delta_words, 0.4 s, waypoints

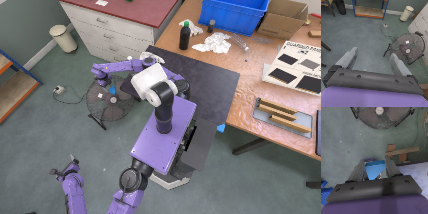R -432 953 648, 0 100 0, 44 0 90, 57. L -595 918 87, -67 56 49, 60 0 80, 94. Base. Camera 1823, -3 90 44, 100 4 0

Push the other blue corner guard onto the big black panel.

R right 7 down 28 away 23 tipaway 0 close 10 L right 0 B500500500
